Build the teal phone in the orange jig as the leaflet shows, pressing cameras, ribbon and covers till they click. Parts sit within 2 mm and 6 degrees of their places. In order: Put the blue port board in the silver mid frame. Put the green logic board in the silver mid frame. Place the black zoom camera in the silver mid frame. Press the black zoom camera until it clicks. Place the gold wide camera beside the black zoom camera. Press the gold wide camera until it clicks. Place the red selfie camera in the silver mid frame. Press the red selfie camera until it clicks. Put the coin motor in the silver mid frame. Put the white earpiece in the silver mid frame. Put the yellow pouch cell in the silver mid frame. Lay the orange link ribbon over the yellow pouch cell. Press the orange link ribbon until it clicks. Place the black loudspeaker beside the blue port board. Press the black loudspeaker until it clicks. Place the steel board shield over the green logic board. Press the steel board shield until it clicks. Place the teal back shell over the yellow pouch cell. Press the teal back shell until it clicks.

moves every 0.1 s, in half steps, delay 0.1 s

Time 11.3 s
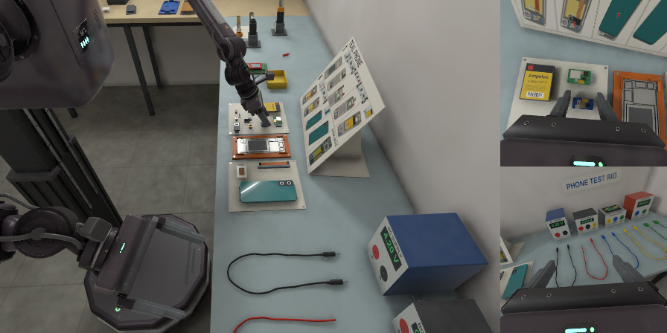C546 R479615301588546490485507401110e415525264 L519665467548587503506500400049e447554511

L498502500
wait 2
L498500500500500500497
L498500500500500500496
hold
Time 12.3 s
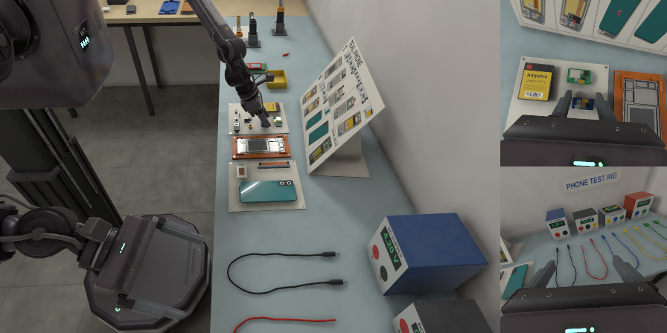C546 R479615301588546490485507401110e415525264 L519665467548587503506500400042e447555511

L500498500498500500497
hold
hold
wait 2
L496488501
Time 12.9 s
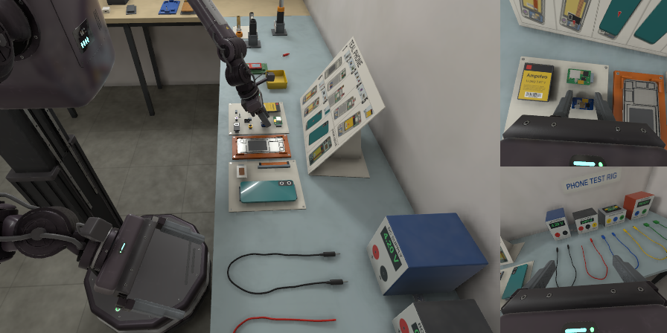C546 R479615301588546490485507401110e415525264 L519665467548588502506499400041e447555511

L496478499
L490476485
L479478467
L467484444
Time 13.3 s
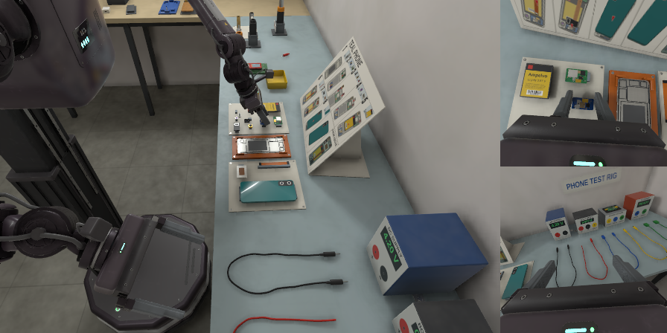C546 R479615301588546490485507401110e415525264 L518661464548588502506499400041e446553512

L456490426
L451494418
L451500418e530520471
L454508424
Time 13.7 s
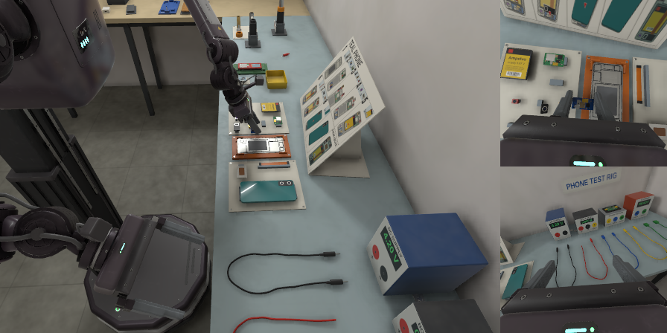C546 R479615301588546490485507401110e415525264 L508659448548588502506499400041e449556509

L461510433
L470514452
L479516469498500500500
L488514486
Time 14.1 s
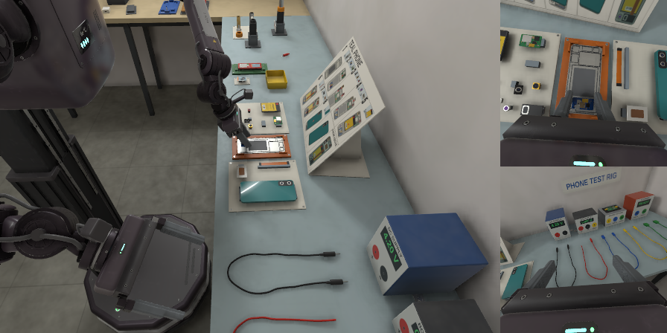C546 R479615301588546490485508401110e415525264 L501662435548588502506499400041e454561502

L495508497
L498504500
hold
hold
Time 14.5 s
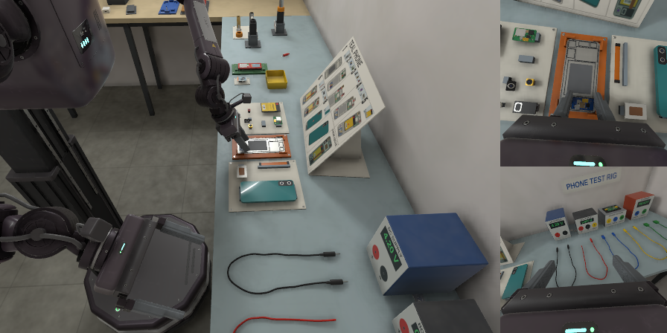C546 R479615301588546490485507401110e415525264 L500664433548588502506499400041e455563501

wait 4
L498500502
L498502502
L496506503
L496506501
L498506500
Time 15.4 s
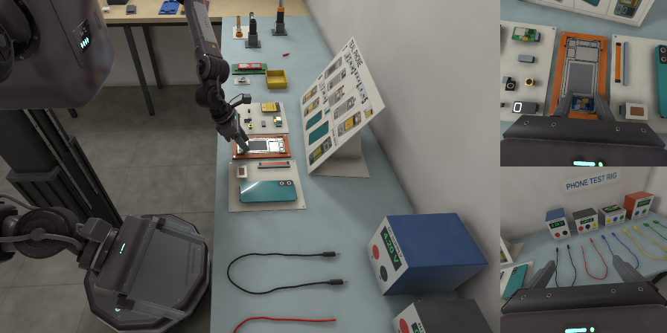C546 R479615301588546490485508401110e415525264 L500665434548588502506499400041e455563501

hold
hold
L498504502500500500505
hold
hold
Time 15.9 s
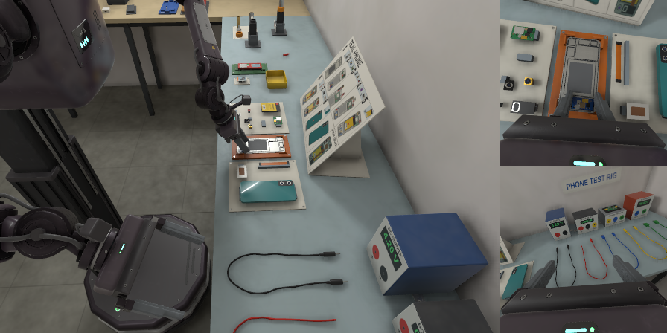C546 R479615301588546490485508401110e415525264 L500665433548588502506499400041e455564500

hold
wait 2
L499500504
L499492504
L498488502
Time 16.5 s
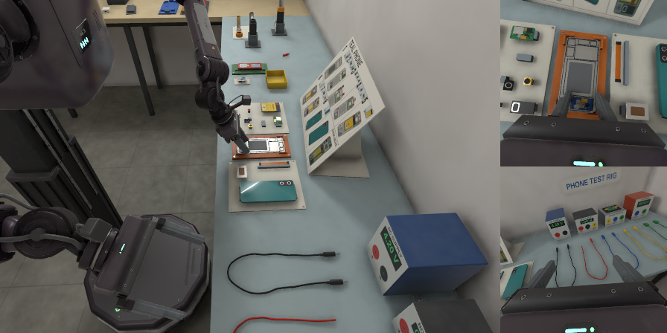C546 R479615301588546490485508401110e415525264 L500665433548588502506499400046e455564500

L498490500
hold
hold
hold
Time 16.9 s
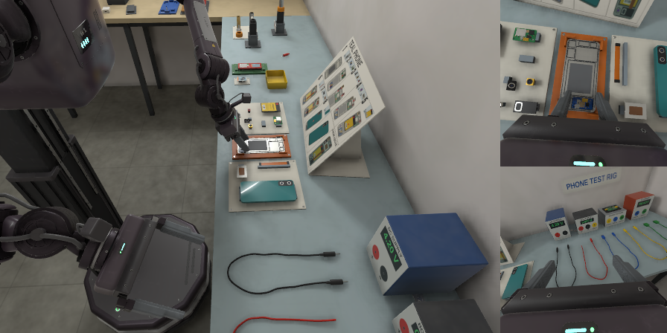C546 R479615301588546490485508401110e415525264 L500664433548588502506499400046e455563501

L498492502500500500509
L501484504
L511482517
L523482533
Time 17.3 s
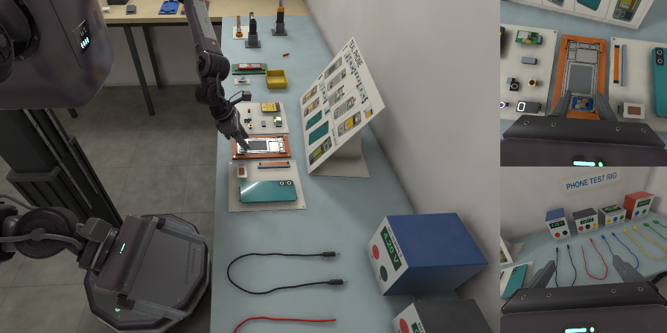C546 R479615301588546490485507401110e415525264 L500662434548588502506499400046e455563502

L540484551500502498500
L550490565501502496500
L556494572
L556496572500502498500e490478514
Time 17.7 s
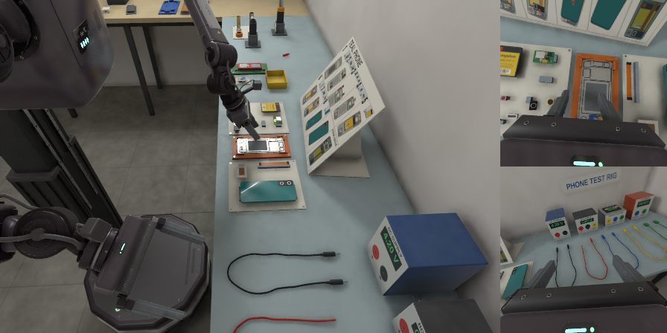C546 R479615301588546490485507401110e415525264 L510659446549587502505500400055e452558506

L558496572499502496500e492478513
L555500570
L550506565501500496500
L546510560
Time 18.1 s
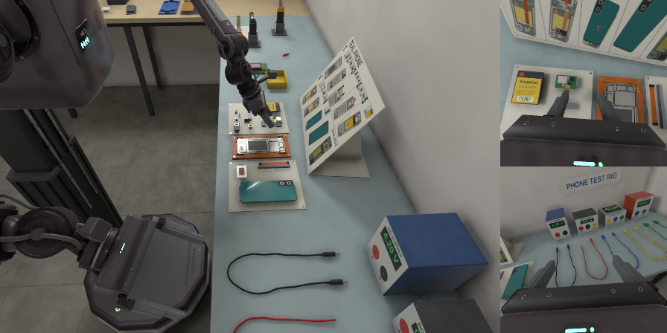C546 R479615301588546490485507401110e415525264 L523659461551586502504499400055e449553510

L533514546500502498500
L521514529500502498500
L508510515
L501506504
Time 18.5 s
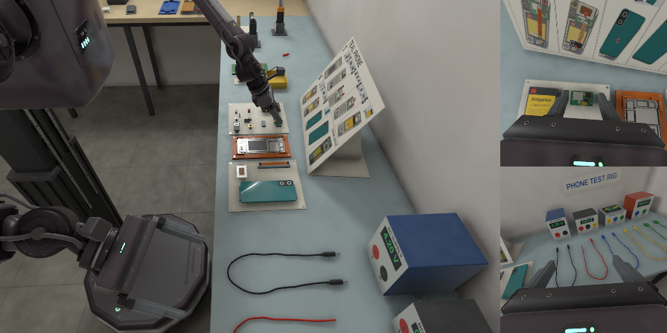C546 R479615301588546490485507401110e415525264 L530662470552585502503500400055e449554509

hold
L498500500
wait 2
L498506502500498500500
L498510502500496500500
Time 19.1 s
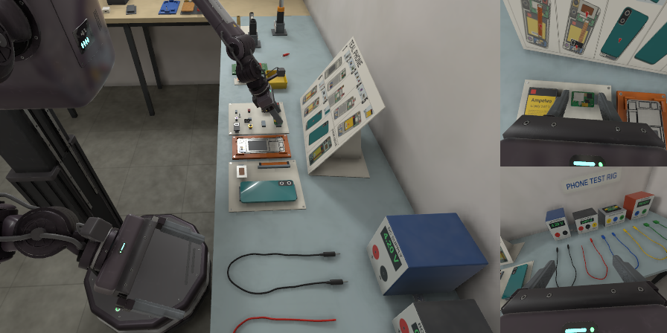C546 R479615301588546490485507401110e415525264 L530663470553585502503500400055e450554509

L500510500
L500506500
hold
hold
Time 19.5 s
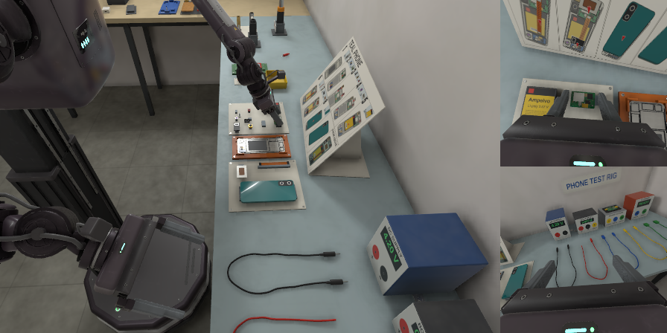C546 R479615301588546490485507401110e415525264 L531665470553585502505500400055e450556508

hold
L498498502500500500497
L498498502500500500496
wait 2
L498500500500500500497
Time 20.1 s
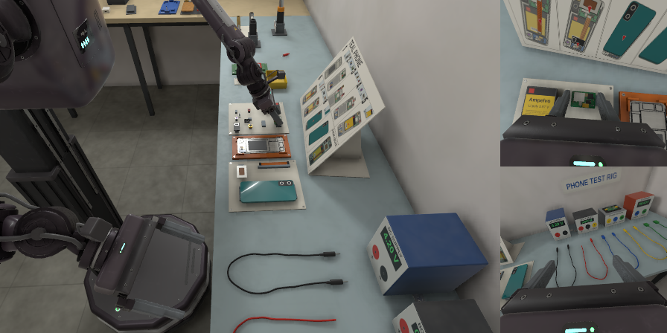C546 R479615301588546490485507401110e415525264 L531665471552585502505500400051e450556508

hold
L498498500500500500497
L498498500
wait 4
L498488500
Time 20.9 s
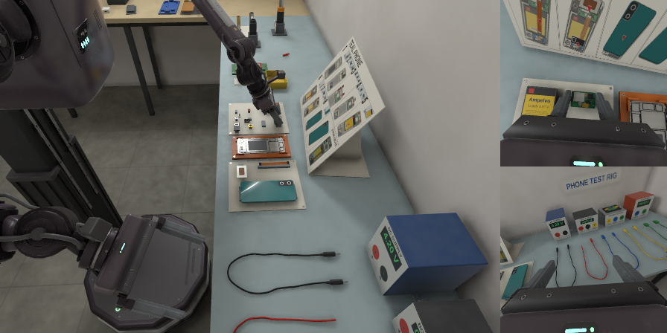C546 R479615301588546490485507401110e415525264 L531665471552585503505500400047e450556508

L497476496
L495474483
L493478465
L491484439
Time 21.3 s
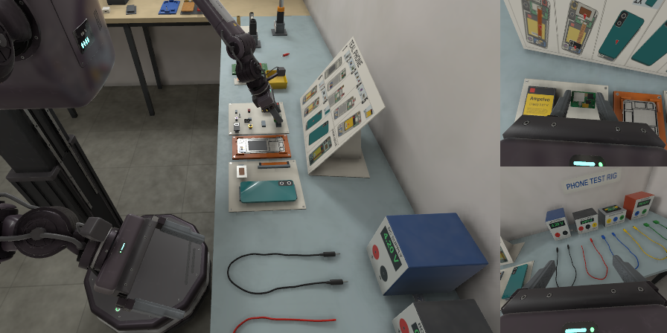C546 R479615301588546490485507401110e415525264 L530661468552585503505500400047e450554509

L488490421e530506473
L485496413
L485500413
L486506419
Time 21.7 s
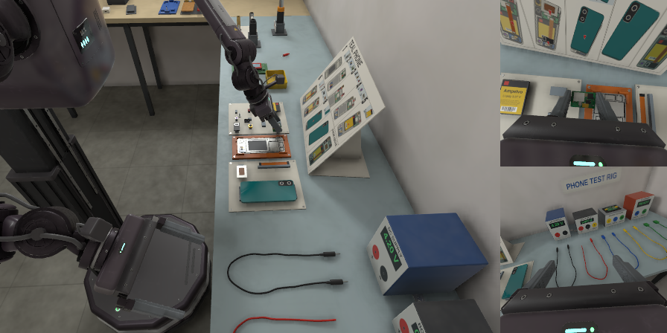C546 R479615301588546490485507401110e415525264 L527660450552585503505500400047e455556504

L487510429
L490514449
L493516467
L496512484
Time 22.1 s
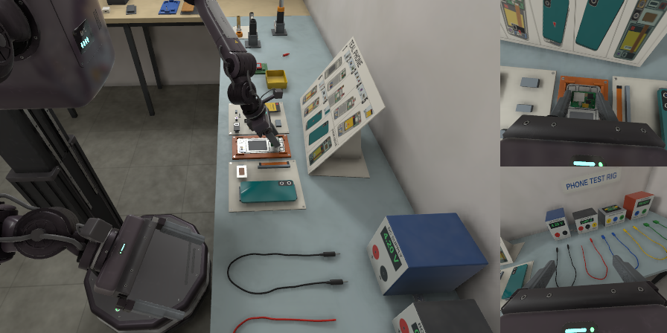C546 R479615301588546490485508401110e415525264 L525662436552585503505500400047e461561496

L497508496
hold
hold
hold
hold
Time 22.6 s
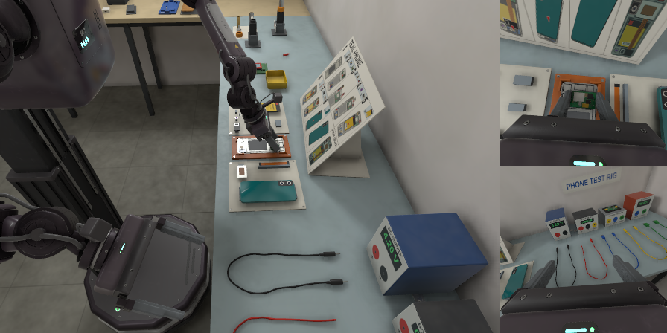C546 R479615301588546490485508401110e415525264 L525664435552585503505500400047e461563494

hold
hold
L498498502
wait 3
L498502502
L498506502
L498506500
L498504500
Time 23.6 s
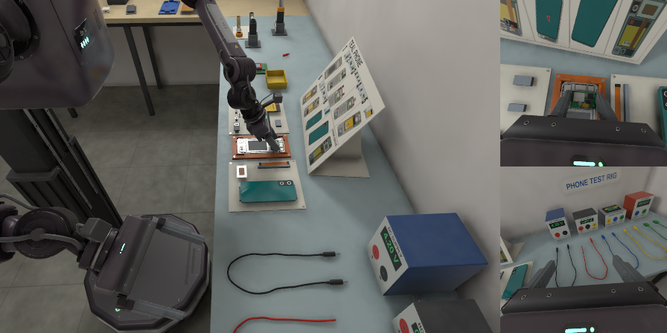C546 R479615301588546490485508401110e415525264 L525665435552585503505500400047e461563494

L498504500
hold
hold
L497502505
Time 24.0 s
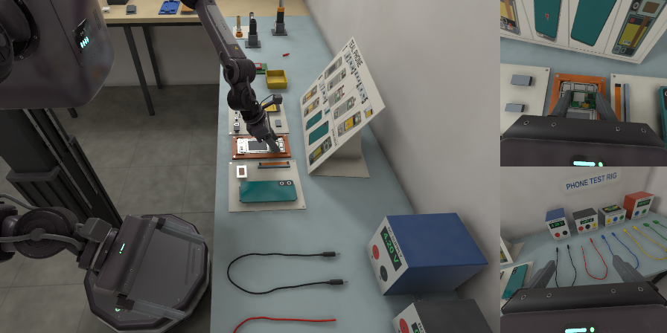C546 R479615301588546490485508401110e415525264 L525665435553585502505500400047e462563493

L495502505
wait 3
L497502505500500500505
hold
hold
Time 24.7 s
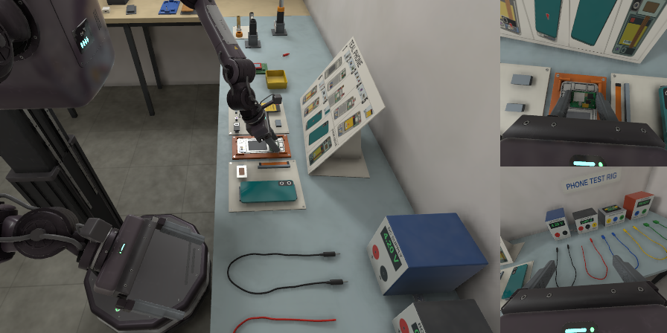C546 R479615301588546490485508401110e415525264 L525665435553585502505500400047e461563494

hold
L496502503500500502500
hold
L496498503
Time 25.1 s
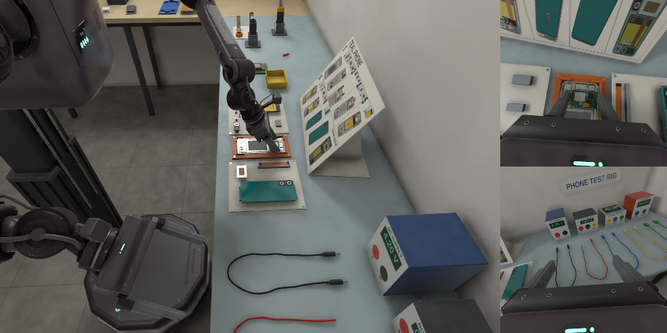C546 R479615301588546490485508401110e415525264 L525665435552585502505500400052e461563494

L496490503
L498488502
L500490500
hold
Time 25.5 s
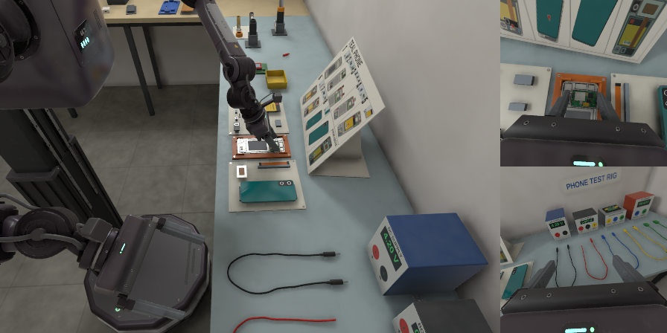C546 R479615301588546490485508401110e415525264 L525664435552585502505500400052e461563494

hold
L498498502
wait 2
L498492502500500500469
L495486505
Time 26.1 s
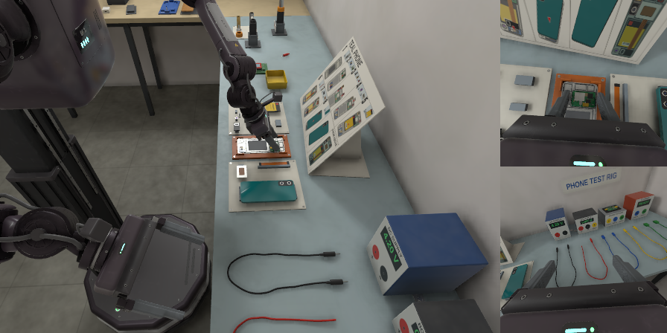C546 R479615301588546490485507401110e415525264 L525663435552585502505500400052e461562494

L485482521
L472480539
L457484561e465470550
L443490579498500502500
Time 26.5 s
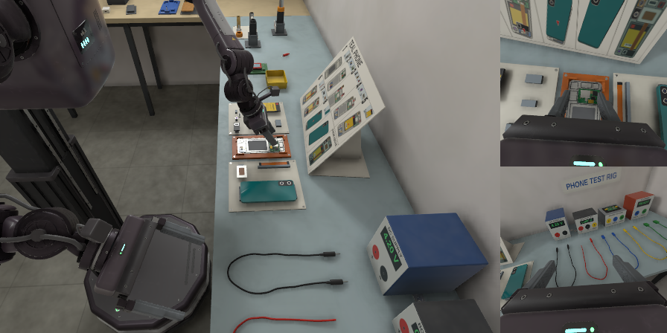C546 R479615301588546490485508401110e415525264 L522660439552585503505500400052e458560499

L438494586
L440500584500500502500
L443506579
L448510571500500502500
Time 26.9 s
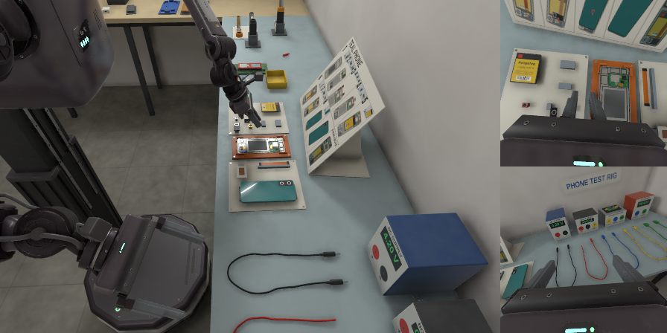C546 R479615301588546490485507401110e415525264 L509659457551586502505500400021e445553513

L461514552
L475516536
L487514520
L493510507
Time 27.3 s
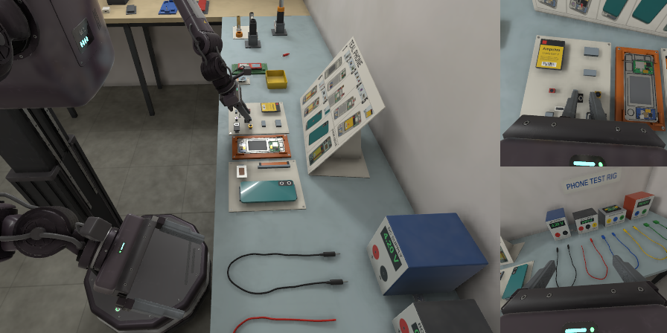C546 R479614301588546490485507401110e415525264 L501662470550587502505500400021e434550519

hold
L498500500
L498498500500498500500
hold
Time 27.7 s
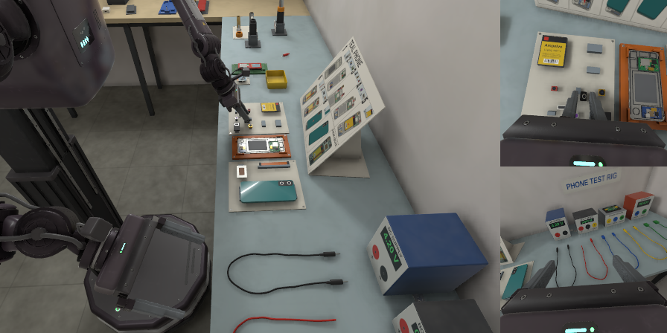C546 R479615301588546490485507401110e415525264 L500663470550587502505500400021e434551519

hold
L500498500500504502506
L500496500500508502500
L500494498499514504500
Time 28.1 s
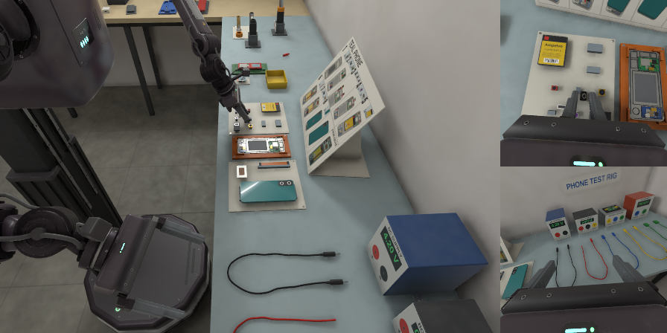C546 R479615301588546490485507401110e415525264 L500663470549587502505500400021e434551519

L497494496499520508500
L497496496500528510500
L499498494500532510500
L497498494502534512500
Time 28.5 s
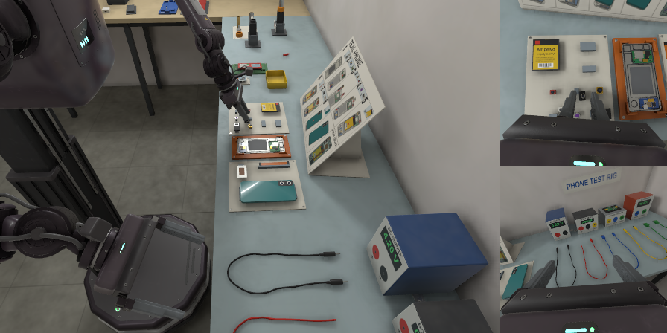C546 R479615301588546490485507401110e415525264 L500662470544590495489499401027e434549519

L499496496502536512500e517486495
L497498496502536512500
L497498496504534512500
L497500496504534512500
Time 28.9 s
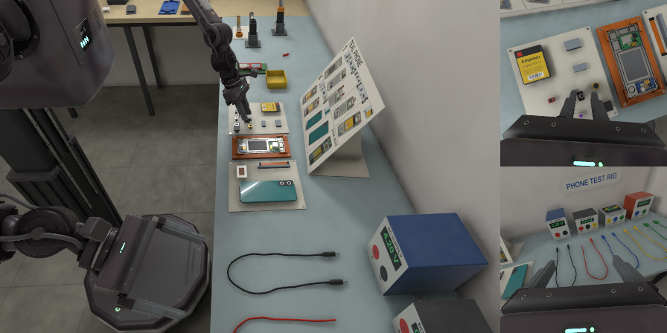C546 R479615301588546490485507401110e415525264 L500662469533593485463499407027e436546519

L498500498503534510500
L496500499505534509500
L498498498506534511500
L498500498508534511500
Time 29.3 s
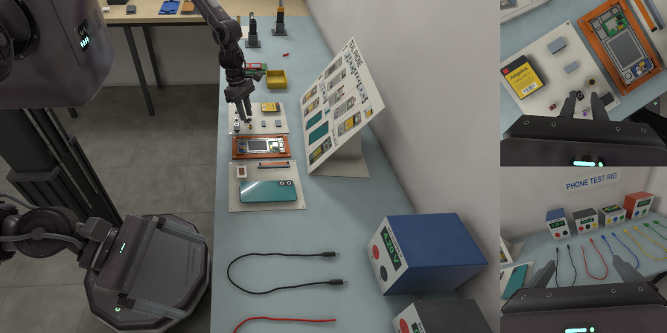C546 R479615301588546490485507401110e415525264 L500662468521596481440498420027e441545517

L498500498507534509500
L498500500507534509500
L498500500509534507500e528504482
L498500500509534507500
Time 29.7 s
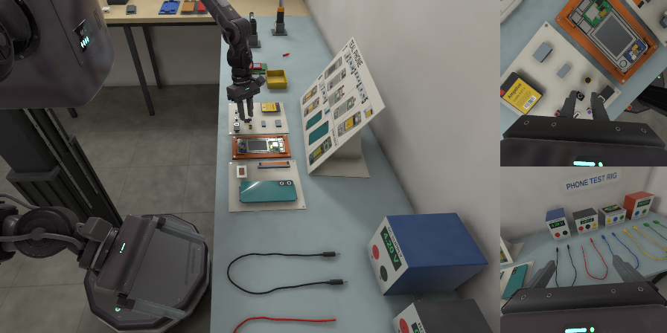C546 R479615301588546490485507401110e415525264 L500662468509598483421496439027e448544513

L498502500509534507500
L500500502511534506500
L498502500511534506500
L500502502511532504500
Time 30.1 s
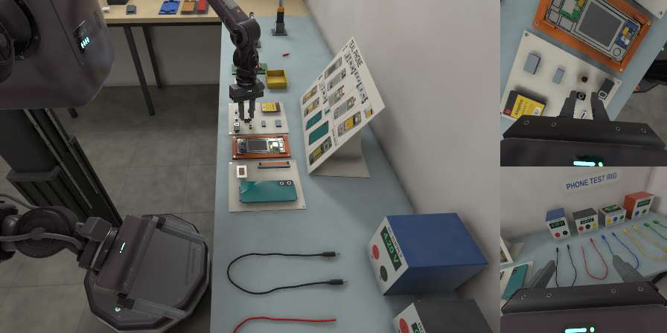C546 R479615301588546490485507401110e415525264 L500663468500599489408496461027e454544508

L500502502509530503500
L500502502506522501500
L498504502506516501500
L496504503504510501500
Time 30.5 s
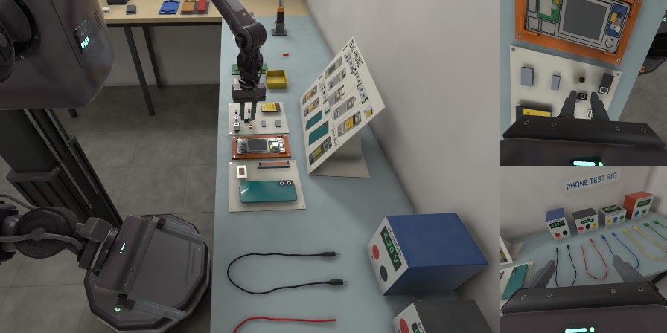C546 R479615301588546490485507401110e415525264 L500663468496600496402495482027e459543504

L498502500e500508498
hold
L498500502500500500500
hold
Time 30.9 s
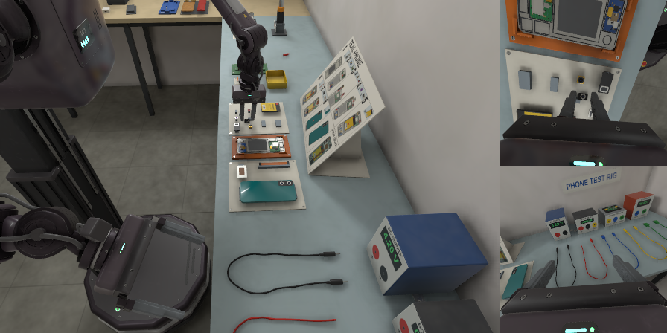C546 R479615301588546490485507401110e415525264 L500664468495600499401495487027e459545503

hold
L498500498505504495500e498508500
L496504499509508491500e494516503
L494508501507506493500
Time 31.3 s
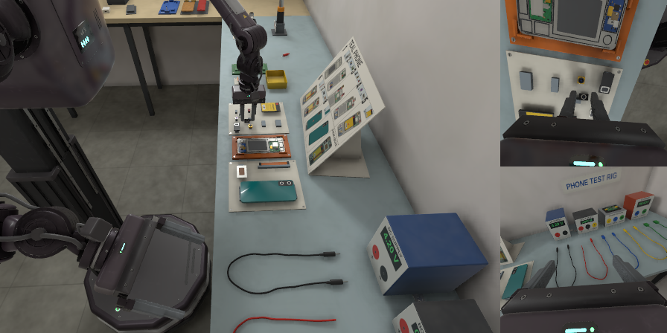C546 R479615301588546490485507401110e415525264 L500664468498600501401498489027e459545503

L498510502
L498510502
L498508500
hold
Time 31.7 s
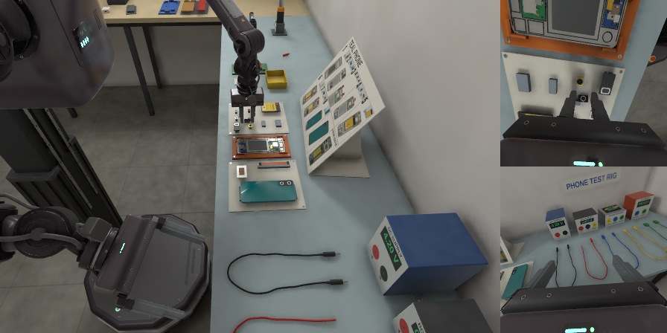C546 R479615301588546490485507401110e415525264 L500667468500600503400500490027e459547503

hold
hold
L498500502
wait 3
L498498500500502500497
L498498500500502500496
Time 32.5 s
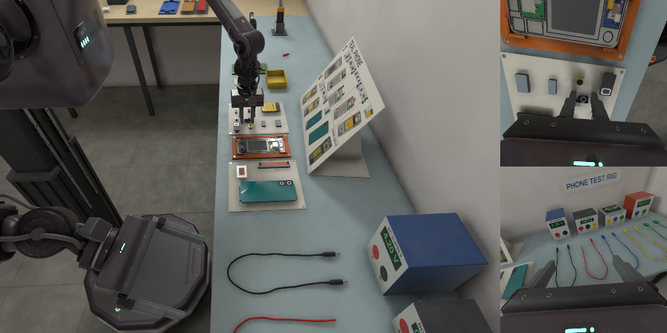C546 R479615301588546490485507401110e415525264 L500667468500600503400500490027e459547503

hold
L498500500
L498500500500500500497
hold
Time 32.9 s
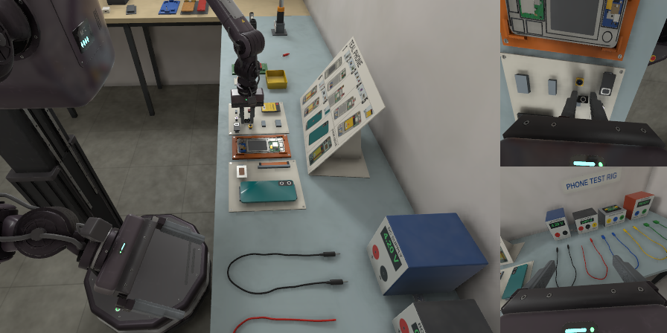C546 R479615301588546490485507401110e415525264 L500667468500600503400500491023e459547503

L498498500500500500497
hold
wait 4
L498484502
L500470500498500500500
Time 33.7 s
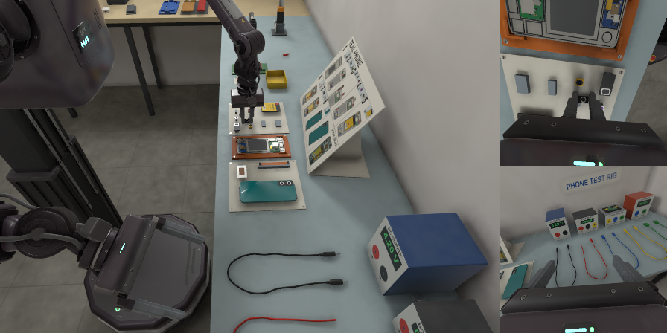C546 R479615301588546490485507401110e415525264 L500667468499600504400500491019e459547503

L508470489490500500500
L517478477482500499500
L529484465473502498500
L538490456467504497500
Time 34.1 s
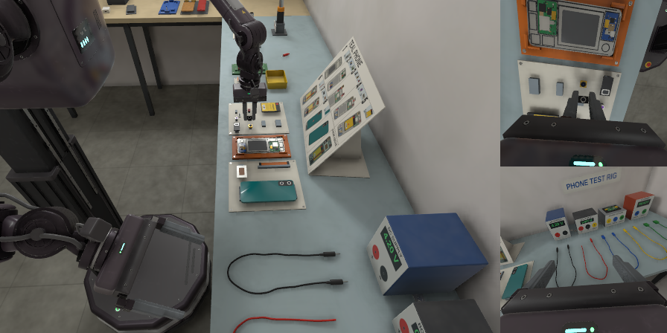C546 R479615301588546490485507401110e415525264 L503661464500600493400499492019e457545505

L539492452463504496500
L539494452463502496500
L539496454463502498500
L539498452463504498500
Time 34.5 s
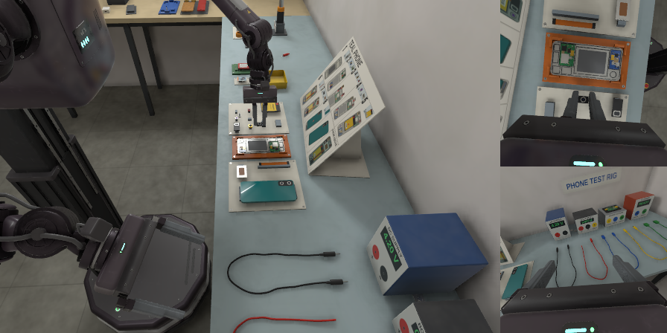C546 R479615301588546490485507401110e415525264 L512660453502594466400500494019e457548505

L538502456465502497500
L532506461467502497500
L524508470475502498500
L515512479484502498500
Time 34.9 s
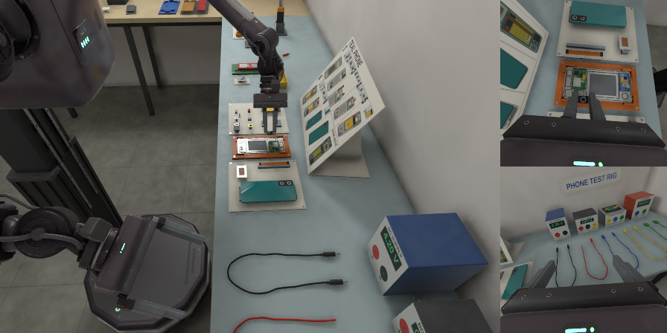C546 R479615301588546490485507401110e415525264 L520661444502583444400500497019e460554500

L508510489490500500500
L501508496
hold
L498500500500500498500
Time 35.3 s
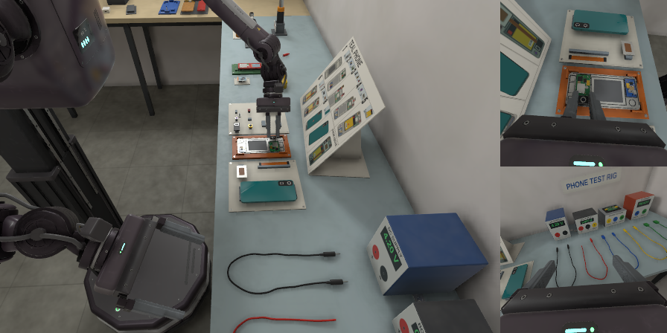C546 R479615301588546490485507401110e415525264 L522663441502579439400500497019e461558497

L498498502
hold
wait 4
L498500502
L498502502502498502500
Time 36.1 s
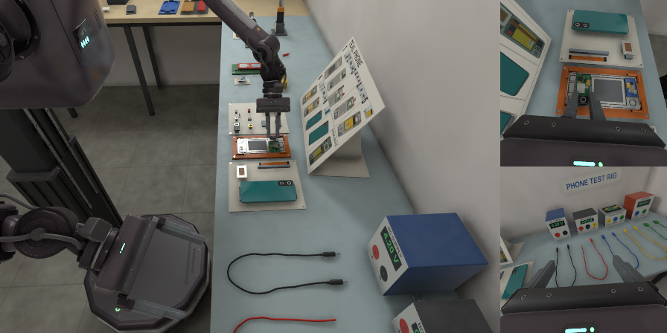C546 R479615301588546490485507401110e415525264 L522663442502579439400500497019e461558497

L498504502
L498504500500500500500
L498506500
hold
